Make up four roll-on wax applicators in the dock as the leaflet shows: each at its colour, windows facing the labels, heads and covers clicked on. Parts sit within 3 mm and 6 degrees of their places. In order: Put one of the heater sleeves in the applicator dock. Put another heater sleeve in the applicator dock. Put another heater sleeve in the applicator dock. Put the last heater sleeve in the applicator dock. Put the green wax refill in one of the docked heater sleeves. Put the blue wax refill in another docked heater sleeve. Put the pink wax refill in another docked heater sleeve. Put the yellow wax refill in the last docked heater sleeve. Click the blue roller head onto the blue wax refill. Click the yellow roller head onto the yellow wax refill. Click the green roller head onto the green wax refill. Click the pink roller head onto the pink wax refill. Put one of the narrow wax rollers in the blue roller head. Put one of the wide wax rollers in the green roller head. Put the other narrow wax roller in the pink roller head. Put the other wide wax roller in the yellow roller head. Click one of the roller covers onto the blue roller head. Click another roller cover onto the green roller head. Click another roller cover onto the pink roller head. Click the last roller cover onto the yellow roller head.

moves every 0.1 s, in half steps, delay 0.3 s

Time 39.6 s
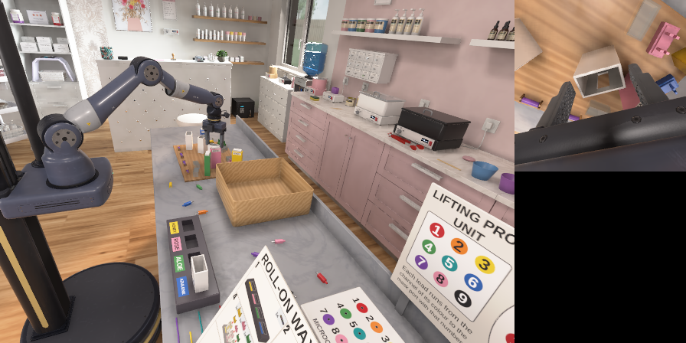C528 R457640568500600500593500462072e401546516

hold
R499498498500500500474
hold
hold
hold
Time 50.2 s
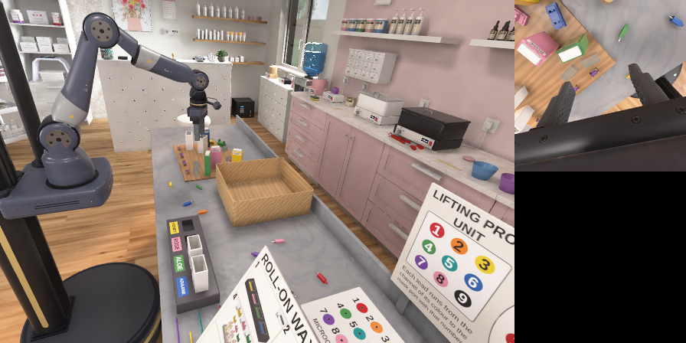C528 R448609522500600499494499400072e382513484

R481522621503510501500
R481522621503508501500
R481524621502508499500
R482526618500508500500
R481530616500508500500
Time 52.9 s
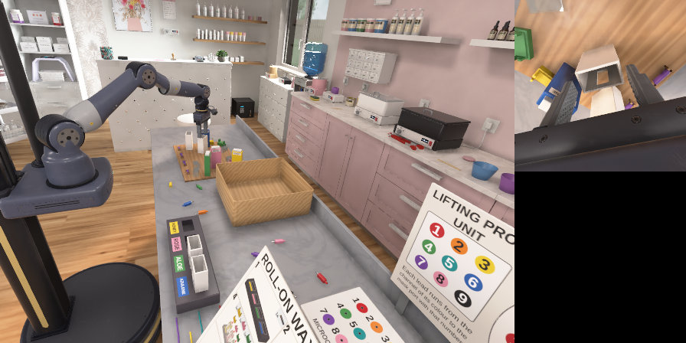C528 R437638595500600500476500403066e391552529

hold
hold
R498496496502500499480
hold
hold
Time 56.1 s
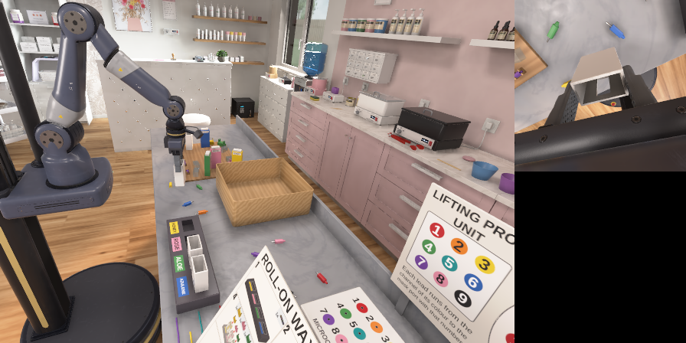C528 R437626476500600501515501401057e378508467

R545496382500488500500
R546498384499490498500
R546500384497490499500
R545502382497490499500
R544510385499492498500
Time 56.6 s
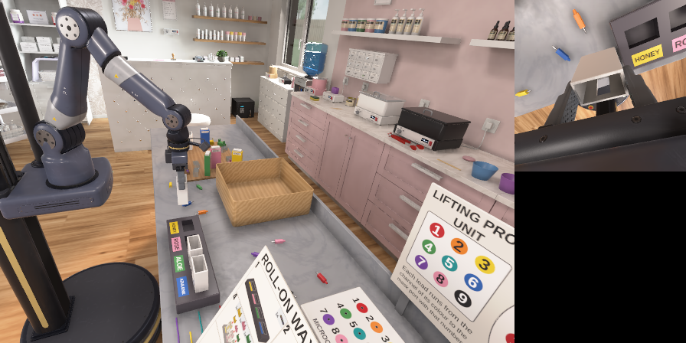C528 R448624444500600501527501404057e385511455

R540518396500494500500
R529530428498496501500
R515534462
R505522487499498498500
hold
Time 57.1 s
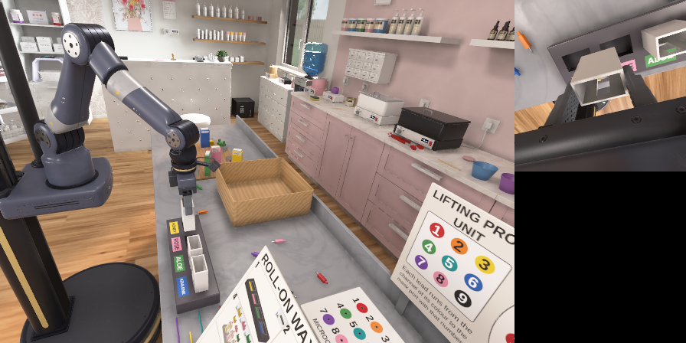C528 R460627413500600501535501406057e396521440

R500498500
hold
hold
R499504503
R499508503499502503500
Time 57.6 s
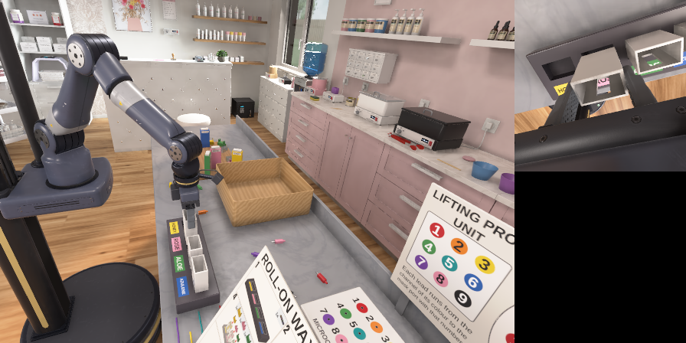C528 R462631408500600500536500407057e399525437

R499510503
R501510502500500500500
R498508501
R498508501
R498510501
R498510501
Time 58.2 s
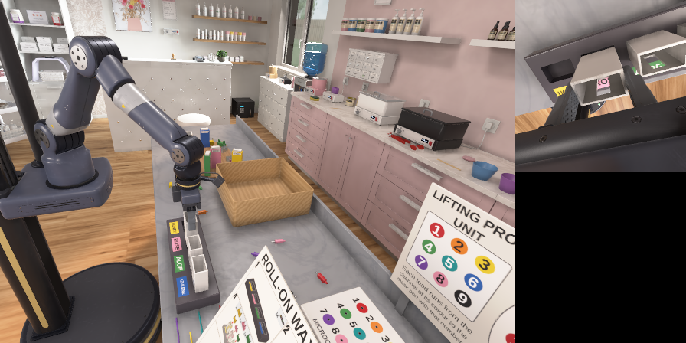C528 R462634409499600500535500406057e401526436

R498508501
R498508501
R498510501
R498510501
R498510501
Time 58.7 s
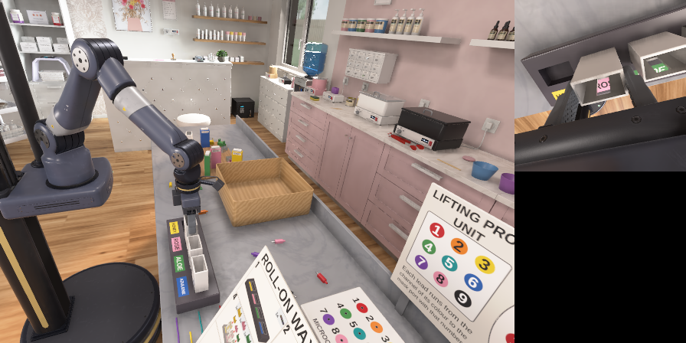C528 R462637409499600500535500407057e402527436

R499508498
R499508498
R498508501
hold
R498500501
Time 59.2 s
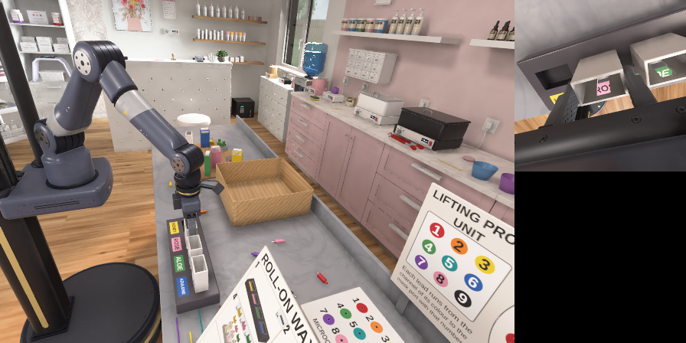C528 R462640409499600500535500407057e403529435

R498498501
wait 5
R498498501500500500511
hold
hold
hold
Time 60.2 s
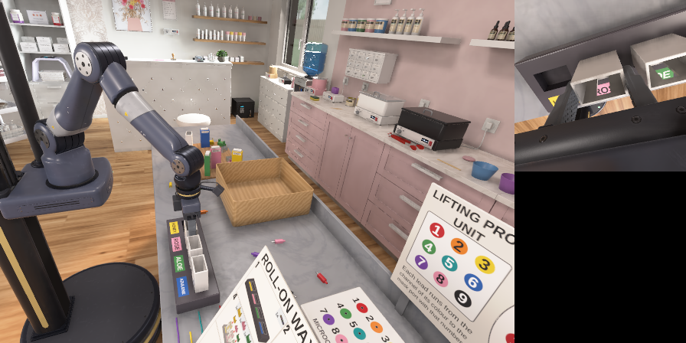C528 R462641409499600500535500407057e403529435

R500484500
R500458500
R498428505
R494400516
R492390537500502500504
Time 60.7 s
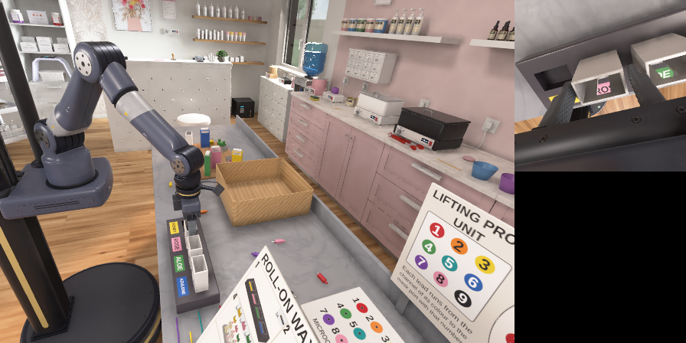C528 R462640409499600500535501407068e403529435

R485398561
R480414581500502500500
R477430598500502500500
R475450608501504502500
R473464613
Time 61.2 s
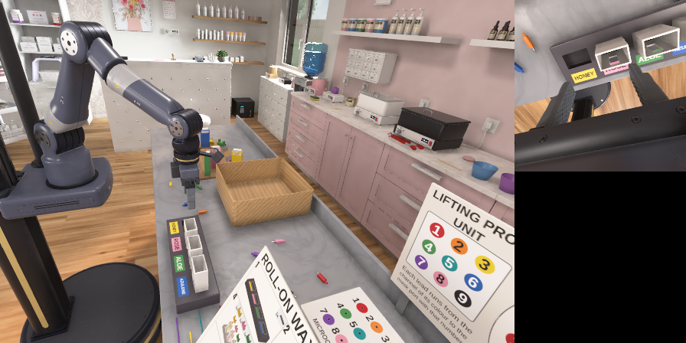C528 R460615416499600500535500406072e392517443

R473474618500502500500
R473484618500504500500
R471492619
R471496619503502501500
R471502619503504501500
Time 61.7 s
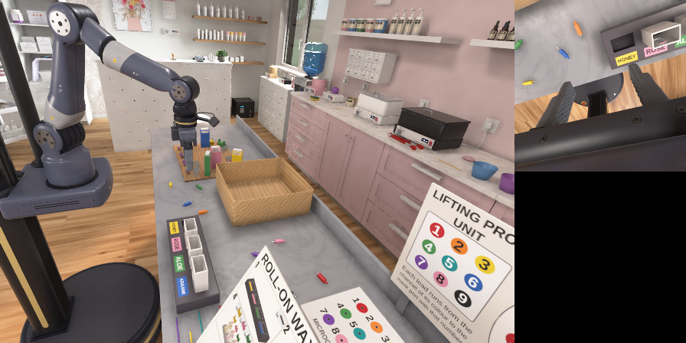C528 R453602446500600499532499405072e378508457

R472506620
R473508618502504499500
R473512618502504499500
R471514619502504499500
R472516620501504502500
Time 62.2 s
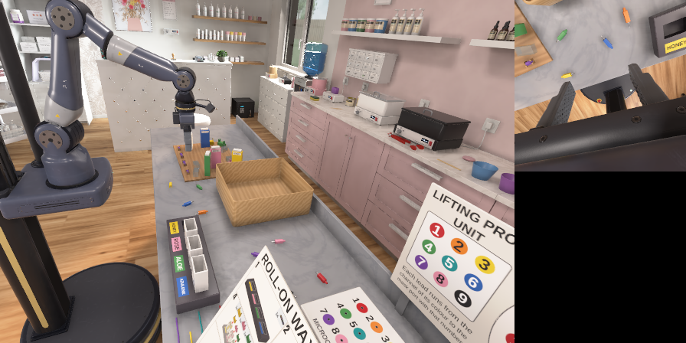C528 R445602479499600499529500404072e372506467

R474518620501504502500
R475520617502504499500
R473520618
R473520618503504501500
R473520618
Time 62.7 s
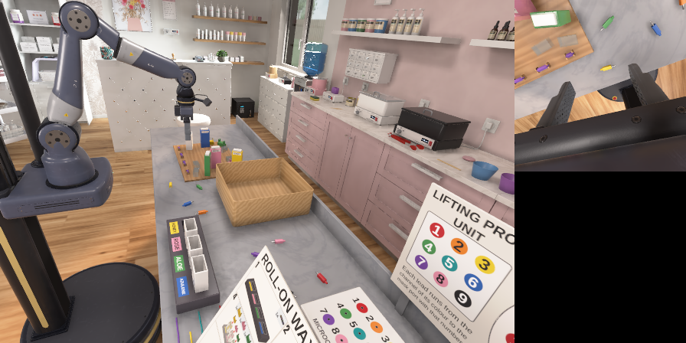C528 R438605511499600499525499403072e373507478

R473522618502504499500
R472522616
R473522618502502499500
R475522617503504501500
R474524615
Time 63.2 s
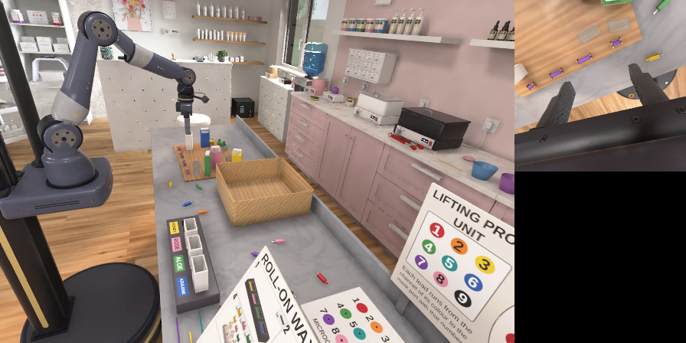C528 R430611544500600499522499402072e376513493

R472526616500502500500
R472526616500502500500
R473530613502502499500
R475534608502502499500
R479538588
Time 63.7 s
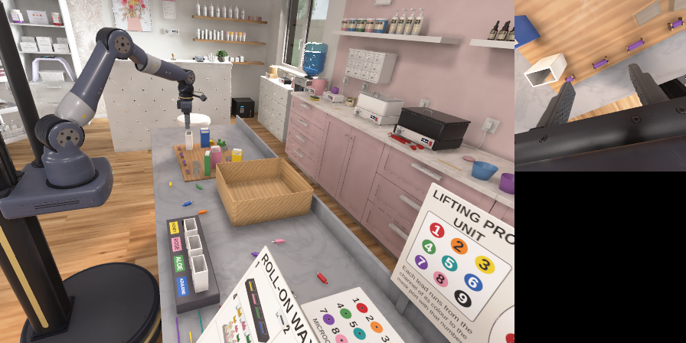C528 R422617576500600499519499402072e378525513

R487540555
R494530525
R498512505
hold
hold
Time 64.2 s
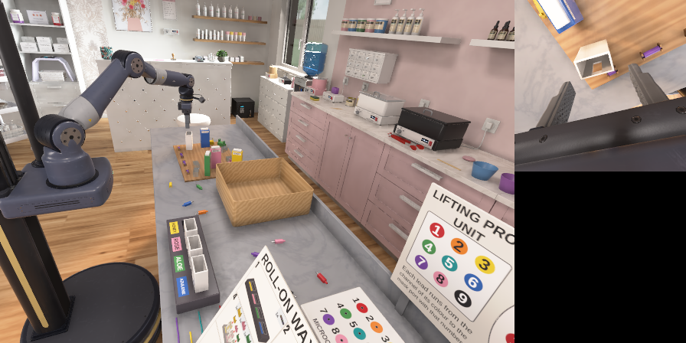C528 R416627602500600499518499402072e379544531

R501518497
R502538499
R502552499
R499552498502502499500
R498546496
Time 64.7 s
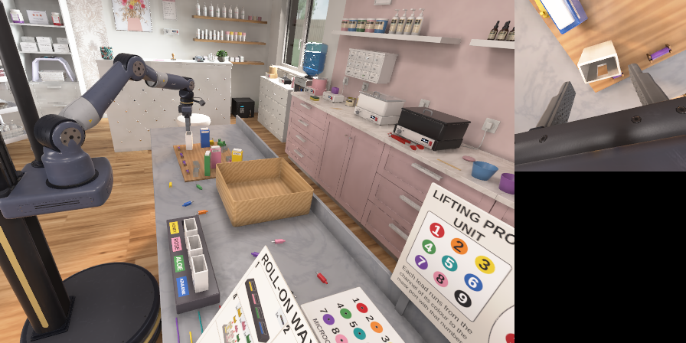C528 R416632603500600499518499402072e379546532

R498528496
hold
R499502498
hold
R499498498500500500474
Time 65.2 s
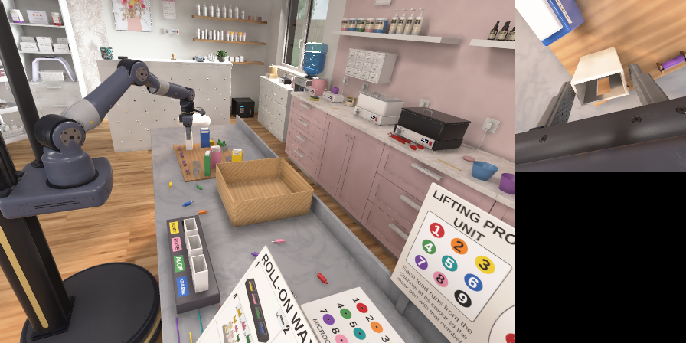C528 R416643603500600500517500401072e381551535

hold
hold
hold
hold
hold
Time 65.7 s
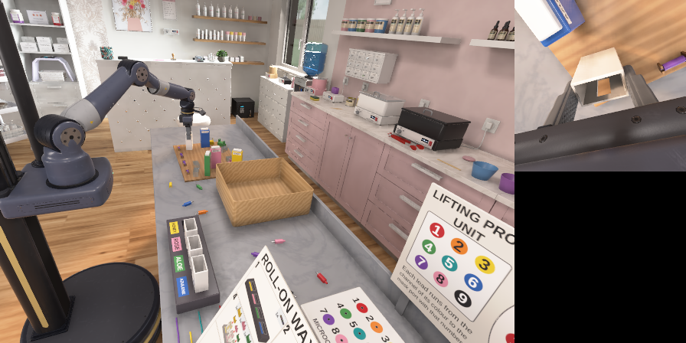C528 R416643604500600500517500401058e381551535

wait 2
R503474488
R506454471500498500500
R512450434
R521460401500498500500
R524468381501498502500
R523476378500496500500
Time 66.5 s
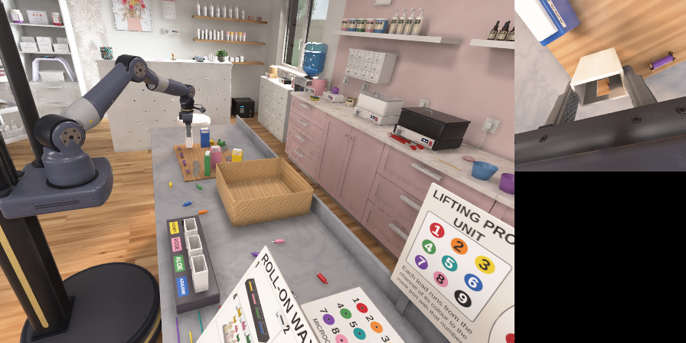C528 R417637599500600500518500402057e381547532

R523482379
R524484381498496501500
R525486379498496501500
R525488379500496500500
R525488379500496500500
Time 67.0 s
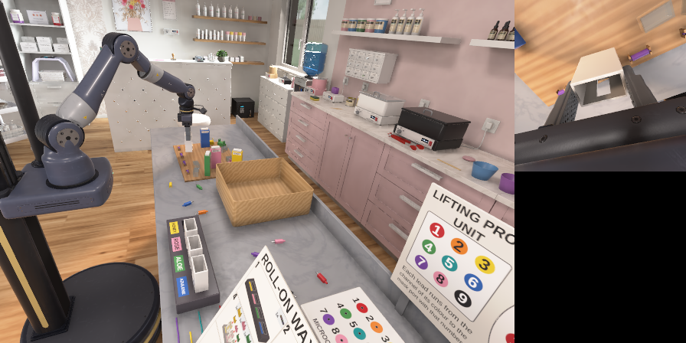C528 R424631567500600501520501402057e381527514

R524488377498496501500
R524490377497496499500
R525490379499496498500
R526492380500496500500
R525492379498496501500
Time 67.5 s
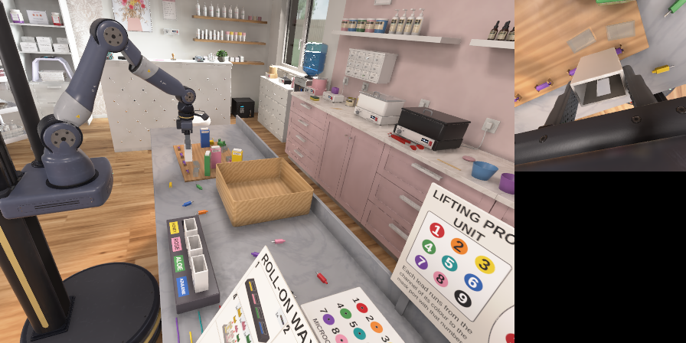C528 R431628534499600501524501403057e382516495

R525492379497494499500
R526494380
R526494380500496500500
R527494378500496500500
R526496380497496499500
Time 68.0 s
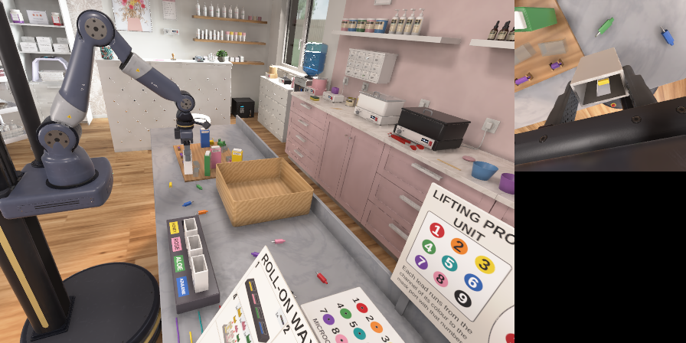C528 R439627502500600500529500404057e382511479

R525496379497496499500
R525498379500496500500
R527500378500496500500
R528502380497496499500
R528502380497496499500
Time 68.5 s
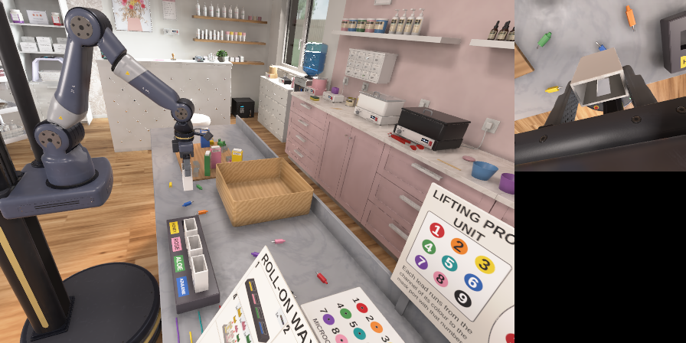C528 R446626469500600501532501405057e384510466

R526508380
R525516388500498500500
R519524420
R510530453
R505520482
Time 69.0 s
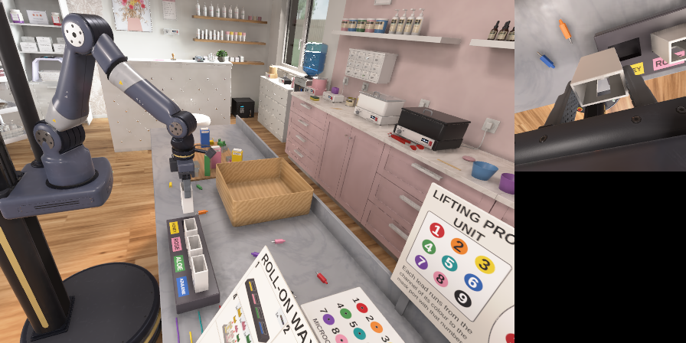C528 R453627436500600501535501406057e390514452

hold
hold
hold
hold
hold
R499498503
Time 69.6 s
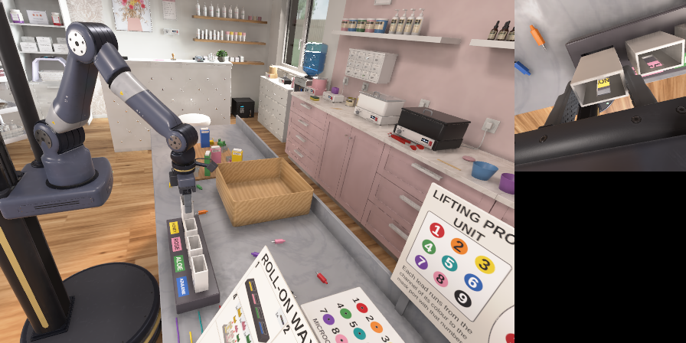C528 R455632427500600501536501407057e395519446

hold
hold
R498500501
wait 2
R497502499498500501500
R496508500
R496510502
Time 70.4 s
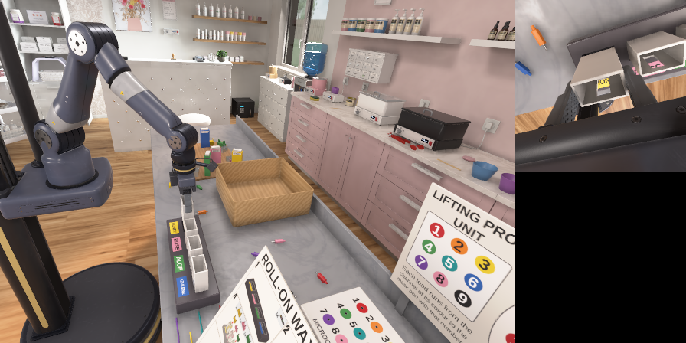C528 R455633427500600501536501407057e395519446

R498510501
R500510500
R500510500
R498508501
R497508499
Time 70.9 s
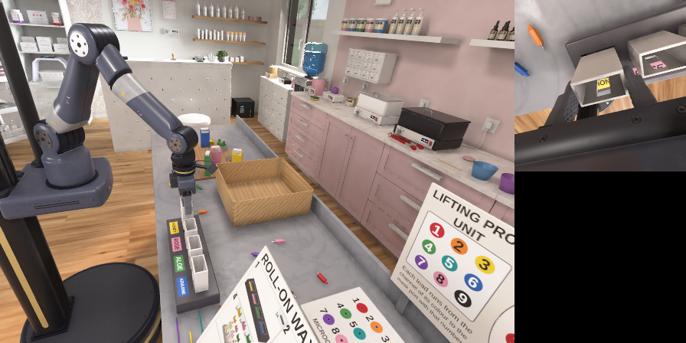C528 R455635428499600500536500407057e396520446

R497510499
R498510501
R500510500
R500510500
R498510501
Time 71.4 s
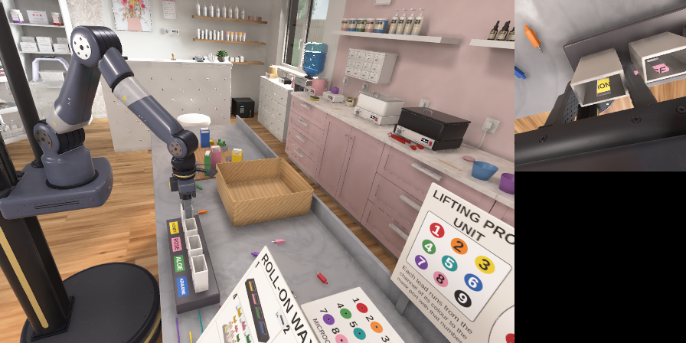C528 R455638427499600500536500407057e398521445

R498508501
R498508501
R499506498
hold
R498498501
